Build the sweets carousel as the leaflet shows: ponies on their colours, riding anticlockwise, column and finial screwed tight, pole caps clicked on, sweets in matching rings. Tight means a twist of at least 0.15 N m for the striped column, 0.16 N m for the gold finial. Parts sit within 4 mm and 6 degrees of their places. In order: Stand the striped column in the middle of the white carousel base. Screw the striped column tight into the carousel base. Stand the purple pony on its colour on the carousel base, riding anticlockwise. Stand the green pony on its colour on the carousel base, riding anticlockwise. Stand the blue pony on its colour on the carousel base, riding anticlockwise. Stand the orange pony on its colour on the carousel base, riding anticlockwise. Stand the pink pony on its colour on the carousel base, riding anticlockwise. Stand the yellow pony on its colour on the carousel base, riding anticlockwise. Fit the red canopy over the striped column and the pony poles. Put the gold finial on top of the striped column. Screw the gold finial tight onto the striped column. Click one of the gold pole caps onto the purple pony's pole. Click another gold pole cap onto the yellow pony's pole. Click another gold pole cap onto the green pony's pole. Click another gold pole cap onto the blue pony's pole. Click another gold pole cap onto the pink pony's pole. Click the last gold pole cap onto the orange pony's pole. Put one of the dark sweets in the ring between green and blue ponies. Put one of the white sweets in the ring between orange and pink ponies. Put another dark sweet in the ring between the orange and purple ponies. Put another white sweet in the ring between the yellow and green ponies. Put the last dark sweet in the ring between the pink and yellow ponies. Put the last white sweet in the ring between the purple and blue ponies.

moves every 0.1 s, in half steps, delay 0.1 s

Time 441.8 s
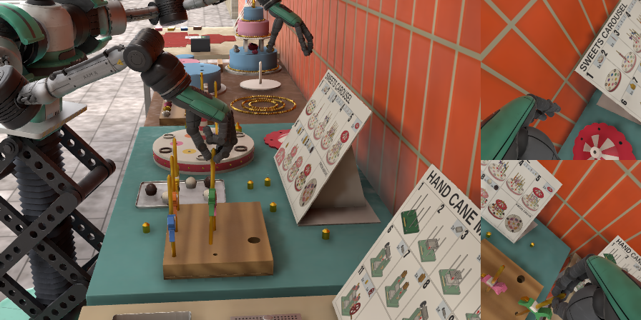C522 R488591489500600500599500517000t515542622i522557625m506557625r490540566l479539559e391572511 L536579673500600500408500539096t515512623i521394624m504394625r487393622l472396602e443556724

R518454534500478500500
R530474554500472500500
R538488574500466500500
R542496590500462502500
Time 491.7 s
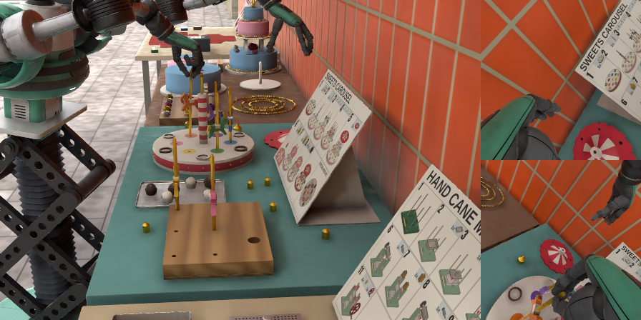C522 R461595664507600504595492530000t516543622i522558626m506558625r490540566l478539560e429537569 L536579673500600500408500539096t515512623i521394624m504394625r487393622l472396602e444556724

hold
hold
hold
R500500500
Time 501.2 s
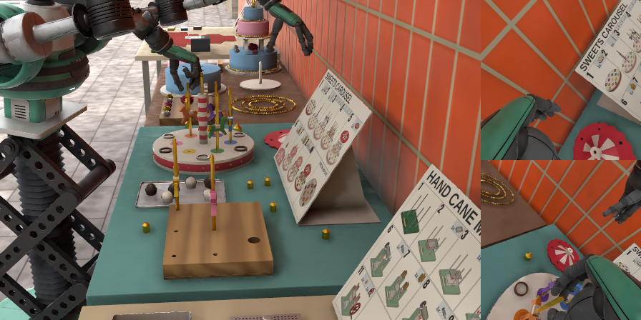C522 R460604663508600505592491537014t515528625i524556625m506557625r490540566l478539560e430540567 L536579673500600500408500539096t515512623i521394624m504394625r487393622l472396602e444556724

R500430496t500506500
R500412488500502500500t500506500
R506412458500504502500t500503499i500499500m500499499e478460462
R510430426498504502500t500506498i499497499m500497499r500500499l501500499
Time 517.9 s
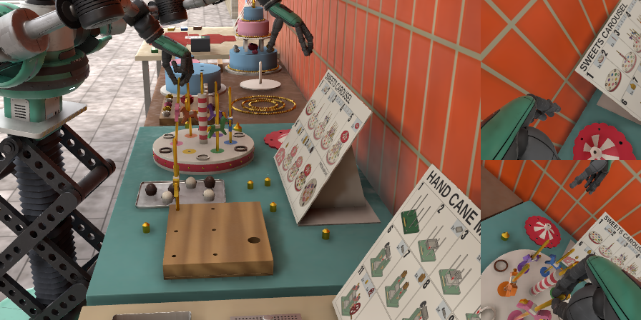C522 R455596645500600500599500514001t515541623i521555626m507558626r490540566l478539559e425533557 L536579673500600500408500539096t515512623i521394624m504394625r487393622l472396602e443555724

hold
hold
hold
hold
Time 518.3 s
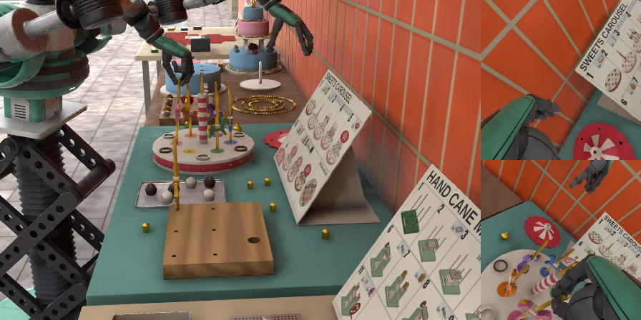C522 R455596645500600500599500514001t515541623i521555626m507558626r490540566l478539559e425533557 L536579673500600500408500539096t515512623i521394624m504394625r487393622l472396602e443555724

hold
R500500498
hold
R500502498
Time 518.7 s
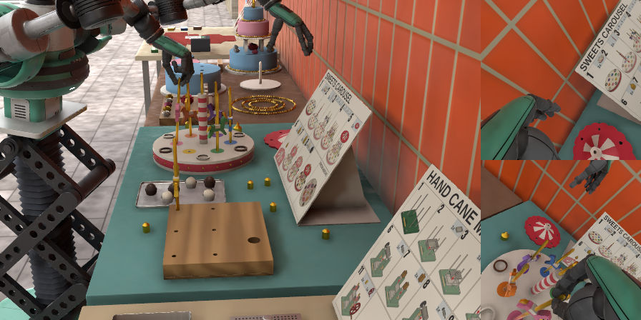C522 R455596645500600500599500514001t515541623i521555626m507558626r490540566l478539559e425533557 L536579673500600500408500539096t515512623i521394624m504394625r487393622l472396602e443555724

R500504500
R500506500
hold
hold
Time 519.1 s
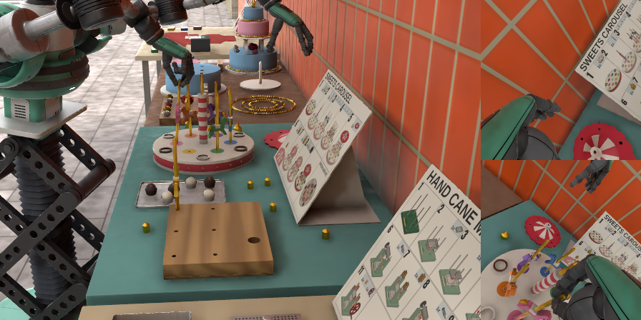C522 R455597645500600500599500514001t515541623i521555626m507558626r490540566l478539559e425533557 L536579673500600500408500539096t515512623i521394624m504394625r487393622l472396602e443555724

hold
R490508500500498500500
R480516502500496500500
R478522502500494500500
R482524502e502504502
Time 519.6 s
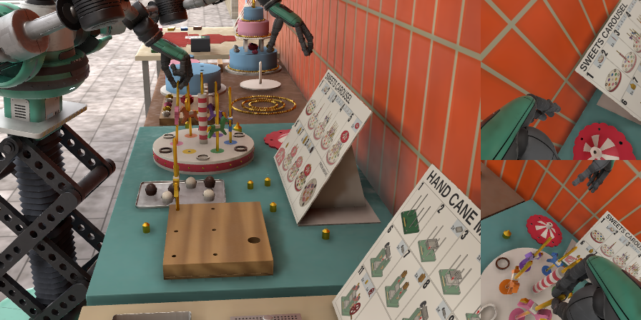C522 R454599645500600500599500514001t515541623i521555626m507558626r490540566l478539559e426534557 L536579673500600500408500539096t515512623i521394624m504394625r487393622l472396602e443555724

R488524502500496500500e502504502
R494522502500496500500e502504502
hold
R498504500
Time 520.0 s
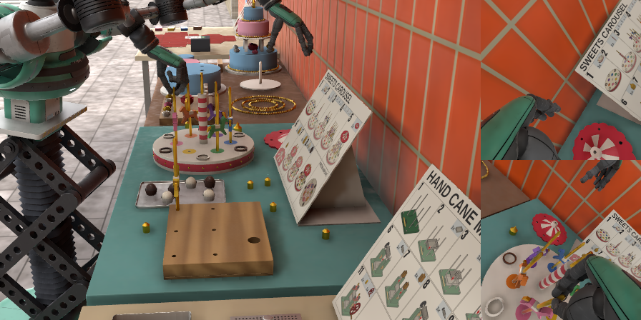C522 R451604646500600500598500518001t515541623i521555626m507558626r490540566l478539559e426535557 L536579673500600500408500539096t515512623i521394624m504394625r487393622l472396602e444556724

hold
hold
hold
Rt500494500i501501500m500499500
Rt501495500i501502500m500499500
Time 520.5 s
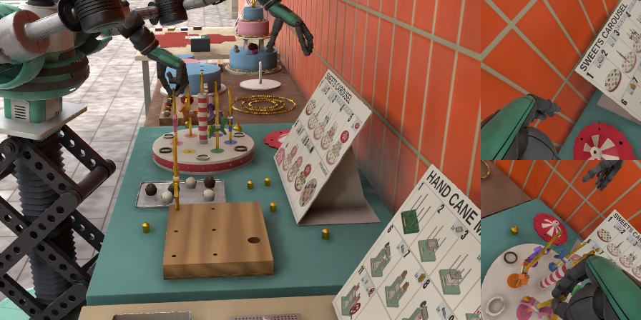C522 R451604646500600500598500518001t515541623i521555626m507558626r490540566l478539559e426535557 L536579673500600500408500539096t515512623i521394624m504394625r487393622l472396602e444555724

Rt501495500m500501500
R500500500t500493501m500501500
R500500500t499491501i500499500
Rt498490501
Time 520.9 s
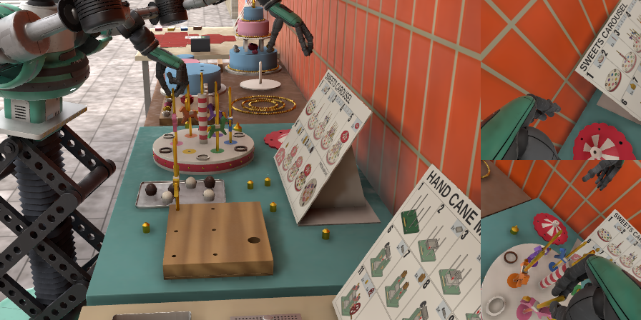C522 R451604646500600500598500518008t516535623i522557626m507558626r490540566l478539559e426535557 L536579673500600500408500539096t515512623i521394624m504394625r487393622l472396602e444555724

Rt498490501
Rt498491501
hold
Rt499497500
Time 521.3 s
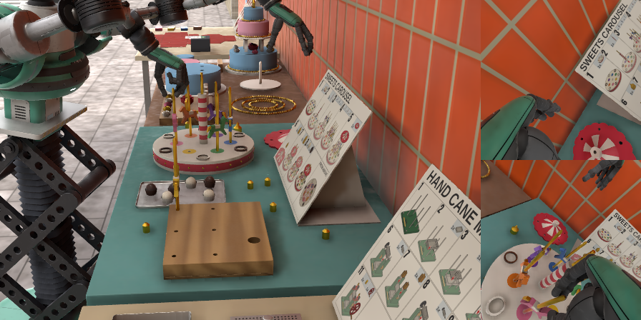C522 R451605646500600500598500518019t514523624i521556626m507558626r490540566l478539559e426535557 L536579673500600500408500539096t515512623i521394624m504394625r487393622l472396602e444555724

hold
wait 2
R504498500t502509500i502501500m500498500
R508494502
R506480502t502509500
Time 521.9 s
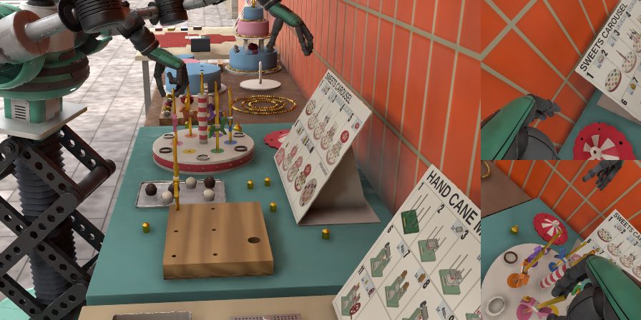C522 R451604646500600500598500518021t513521624i522556626m507558626r490540566l478539559e426535557 L536579673500600500408500539096t515512623i521394624m504394625r487393622l472396602e444555724

R502460500500498500500t501507500i501500500
R500436490500492500500t500506500
R502424478500484500500t500506500
R508442444500476500500t500506500e464490422
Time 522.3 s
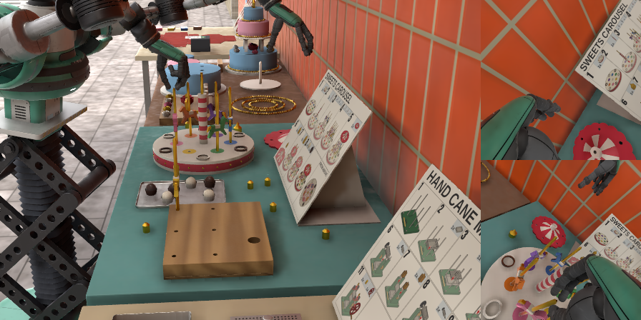C522 R452597645500600500598500520010t515532625i524556626m507556626r490540566l478539559e425533555 L536579673500600500408500539096t515512623i521394624m504394625r487393622l472396602e444555724

R516470408500470500500t500504499i499498499m500498499e450512388
R520492386500466502500t500502500i499500500m500500499e435528374
R520504382500466502500i500501500
R520506386500464502500i501501500
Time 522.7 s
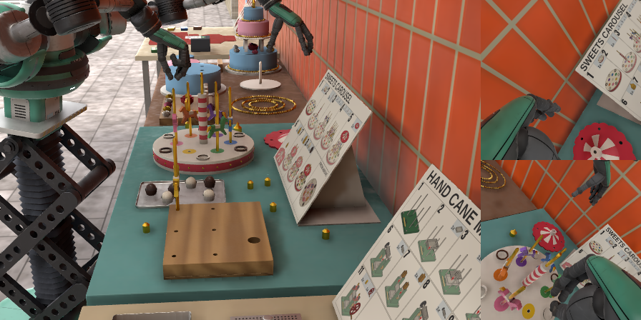C522 R455589630500600500592500539003t515537624i523555625m507555625r490540566l478539559e415534536 L536579673500600500408500539096t515512623i521394624m504394625r487393622l472396602e443555724

R520506386500464500500
R520504386500464500500
R520504384500466500500e420538436
R520504384500466500500e428530452
